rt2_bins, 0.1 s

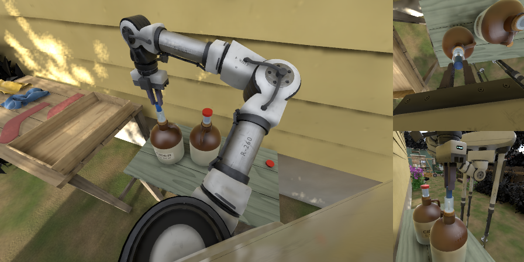R 699 1 375, 0 0 -100, -54 -84 0, 21. Camera 245 -23 687, 63 -19 -75, -29 -96 0

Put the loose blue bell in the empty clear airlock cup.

0 128 128 123 128 128 128 212
